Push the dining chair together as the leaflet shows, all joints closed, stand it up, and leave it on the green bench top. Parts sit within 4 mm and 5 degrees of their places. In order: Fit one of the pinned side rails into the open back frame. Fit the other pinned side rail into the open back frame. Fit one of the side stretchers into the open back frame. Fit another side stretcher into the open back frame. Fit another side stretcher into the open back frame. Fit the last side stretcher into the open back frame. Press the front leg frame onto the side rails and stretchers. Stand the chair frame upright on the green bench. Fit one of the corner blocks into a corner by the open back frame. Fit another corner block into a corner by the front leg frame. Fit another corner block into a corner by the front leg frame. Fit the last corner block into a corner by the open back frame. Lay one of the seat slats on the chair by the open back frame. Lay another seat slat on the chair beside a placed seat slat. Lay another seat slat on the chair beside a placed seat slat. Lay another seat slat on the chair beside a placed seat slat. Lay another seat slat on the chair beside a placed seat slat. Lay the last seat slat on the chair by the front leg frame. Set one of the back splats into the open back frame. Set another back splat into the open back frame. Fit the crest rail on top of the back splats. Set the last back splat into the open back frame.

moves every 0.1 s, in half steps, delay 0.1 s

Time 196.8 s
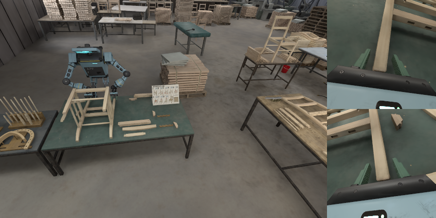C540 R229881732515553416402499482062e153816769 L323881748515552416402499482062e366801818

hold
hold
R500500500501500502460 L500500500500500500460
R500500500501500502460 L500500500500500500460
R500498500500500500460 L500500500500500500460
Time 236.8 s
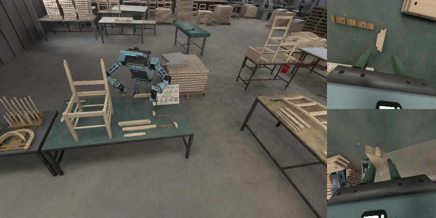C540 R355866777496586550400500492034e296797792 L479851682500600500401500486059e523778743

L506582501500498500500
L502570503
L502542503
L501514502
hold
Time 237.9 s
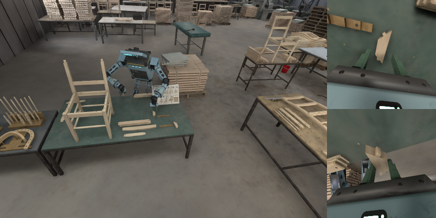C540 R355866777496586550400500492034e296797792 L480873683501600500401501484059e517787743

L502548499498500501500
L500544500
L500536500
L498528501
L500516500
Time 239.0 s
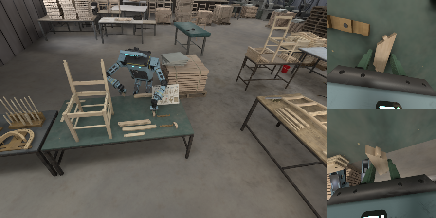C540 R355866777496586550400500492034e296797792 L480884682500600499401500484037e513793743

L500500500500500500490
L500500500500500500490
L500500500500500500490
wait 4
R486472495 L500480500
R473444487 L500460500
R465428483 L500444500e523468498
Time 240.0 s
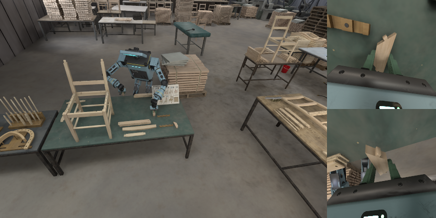C540 R352860776496587550400500492034e294793793 L480880682500600499401500485034e515791743

R462424486 L500442500e522466496
R458416484 L502440499
R457412482 L500448500
R456410480e472432503 L500466500
R455408479e473416500
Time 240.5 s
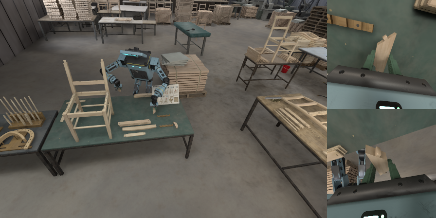C540 R341838771496587550400500492034e286780795 L480867683500600499401500485034e520784743

R453406480e477414502
R454408482e480418507
R456408480e486418508
R455408479e492422509
R455408479e494418512
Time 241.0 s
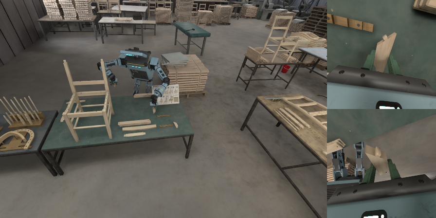C540 R328813766496586550400500492034e281758797 L480866682500600499401500484034e520784743

R456412480e495426514
R457414482e501432514
R460418482e504436512
R464426484e507440510
R471438487e507450510
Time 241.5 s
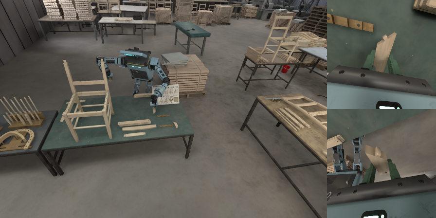C540 R317791761496586550400500492034e281739801 L480866682500600499401500484034e520784743

R481462491e505470506
Re503490500
hold
hold
L499498498
R500492500e497508500 L499490498e498500504
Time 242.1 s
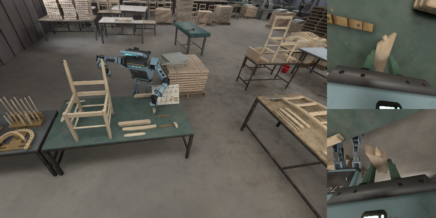C540 R315786760496586550400500492034e282735801 L480867683500600499401500484034e520784743

R500478500498500501500e497500500 L499476498e499498508
R500466500e500478503 L500464497e497488512
R501454502e504460505 L500454497498500501500e495478511
R500442500e505452504 L499440496e497470512
R500446500499500498500e505454504 L499444498e495468511
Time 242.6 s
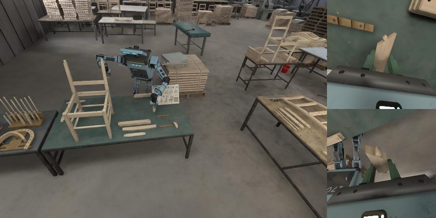C540 R315777760496587550400500492034e282729802 L480857681499600498401499484034e519780746

R500454500497500500500e505456506 L499454498499500498500e492466509
R500460500e506456505 L499460498e489464508
R500458500e508454504 L499456498e489462508
R500456500e508456504 L499454498498500501500e490462510
R501456502e509456506 L500456500e488462511
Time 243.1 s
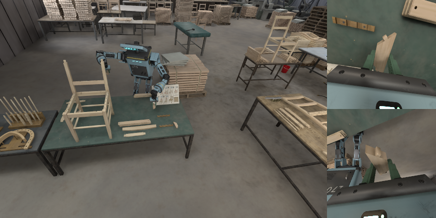C540 R315764760496587549400500492034e284717803 L480844681500600498401500484034e517770748

R501458502e510454507 L500458500e483460510
R500460500498500501500e512454506 L500460500e478460511
R500458500e515456507 L500458500e477462512
R500460500500500500500e518456507 L500462503e472462513
R500468500e520456507 L501470504502500499500e465464516
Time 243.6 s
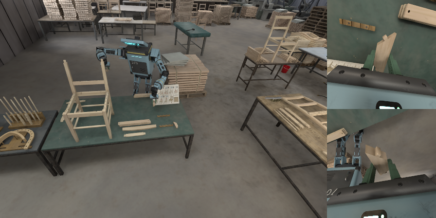C540 R315752760495588548400499492034e287705805 L480832681499600497401499484034e511759751

R499480498502500499500e525460507 L502482506e455468516
R499494498504500499500e521476502 L502498509504500499500e458484514
R499506498e512494496 L502512509e476502508
R499512498
hold
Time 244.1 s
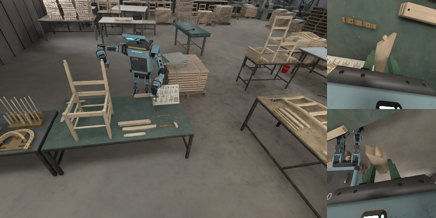C540 R315751760496586551400500492034e292700805 L480832683500600500401500484034e503757754

hold
hold
hold
B498503503
B494508507
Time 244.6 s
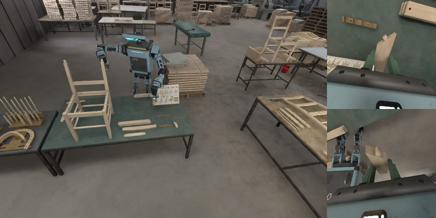C540 R315750760496586550400500492034e292700805 L480830683500600499401500484034e504756754

B490513511
B487517514
B484521518
B482524521
B479527524
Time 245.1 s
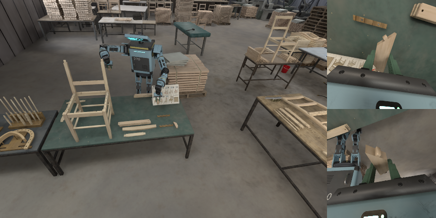C540 R329750759493586550401500487034e305699803 L498830690500600499402500479034e520756764

B477530527
B475533529
B473535530
B472536531
B471537533
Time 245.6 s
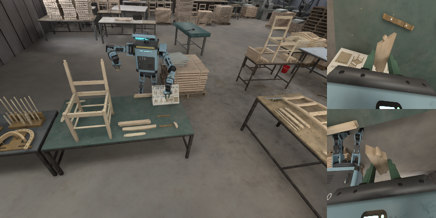C540 R358750759488586549403500477034e330699801 L533830709500600499405500469034e548756786

B471537533
B471537533
B472536532
B473535531
B474533529
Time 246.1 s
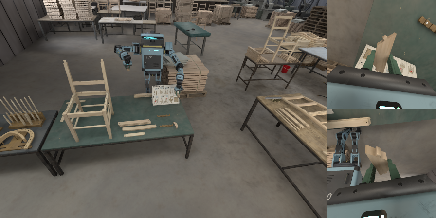C540 R391750764482586547406500465034e358699801 L571830735500600499409500458034e576756813

B476531527
B478528525
B481525523
B484522519
L499498498502500499500 B486518515
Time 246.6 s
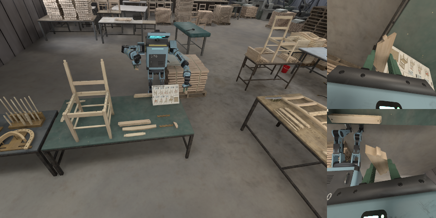C540 R416750770478587545410500456034e378699804 L598830759500600499414500449034e594756835

L499500498 B490514511
R497500500 B493509508
B497504504
B499503501
B500507500
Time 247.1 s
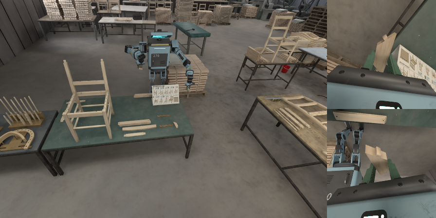C540 R424749773476587544412500453034e384699805 L607830767500600500416500447034e599756841

B500514500
B500521501
B500526501
B500530501
B500533500
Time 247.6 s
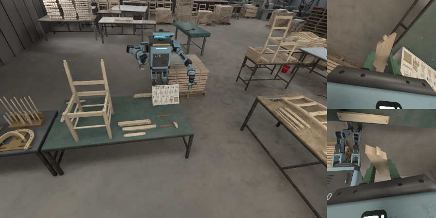C540 R434750774476587544412500453034e396699807 L616830769501600500416500446034e610756844

B500535500
B500534501
B500532501
B500528501
B500523500
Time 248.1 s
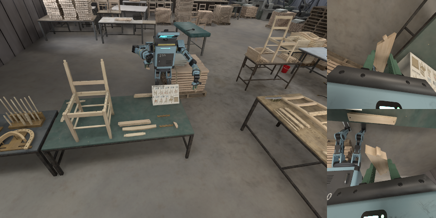C540 R452749777476586544412500453034e413699810 L634830772500600500416500446034e628756847

B500518500
B500512500
hold
hold
hold
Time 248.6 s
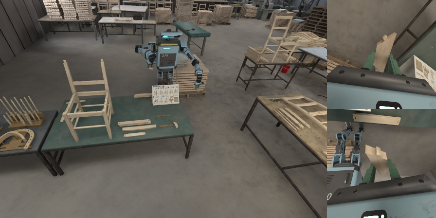C540 R459749779476586544412500453034e419699811 L641830774500600500416500446034e633756848

hold
hold
hold
hold
hold
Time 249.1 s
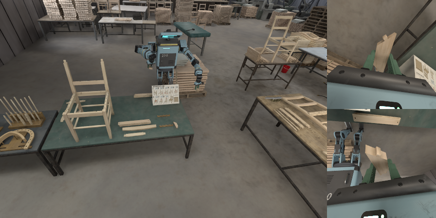C540 R458750779476587544412500453034e418699811 L641830774500600500416500446034e633756848

hold
B500504500
B501510500
B501517500
B501523500
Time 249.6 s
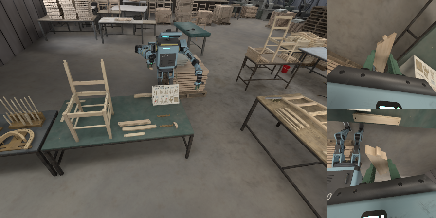C540 R460750779477587544412500453034e422699811 L643830774501600500416501446034e637756848

B502528500
B502531500
B502534500
B502534500
B502533500
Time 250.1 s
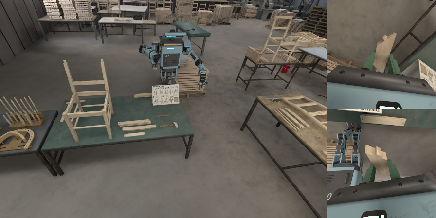C540 R476750781476587544412500453034e439699813 L659830776501600500416500446034e653756851

B502531500
B502527500
B501522500
B501516500
B500509500
